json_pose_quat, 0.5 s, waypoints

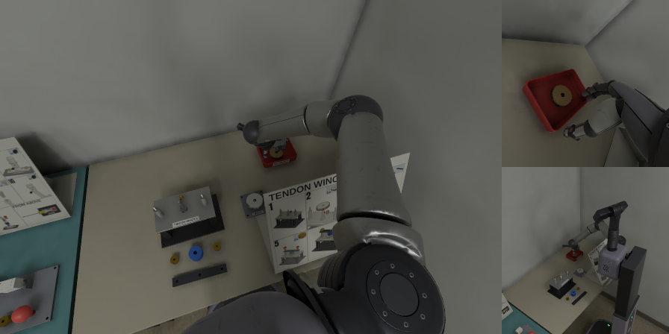R 528 -307 87, 0 0 -100, 16 -99 0, 64, tips 12 1 105, 20 78 105, 5 77 105, -9 34 54. Base. Head -24 57. Camera 115 -31 745, 49 -22 -84, -41 -91 0
{"arm": {"position": [0.528, -0.307, 0.087], "rotation": [0.002, -0.997, -0.081, -0.002], "gripper": 0.064, "thumb": [0.012, 0.001, 0.105], "index": [0.020, 0.078, 0.105], "middle": [0.005, 0.077, 0.105], "ring": [-0.009, 0.034, 0.054]}, "base": [0.000, 0.000, 0.000], "head": [-0.419, 1.002]}

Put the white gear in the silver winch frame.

{"arm": {"position": [0.395, -0.166, 0.077], "rotation": [0.002, -0.975, 0.221, -0.001], "ring": [-0.008, 0.034, 0.055]}, "head": [-0.419, 0.999]}
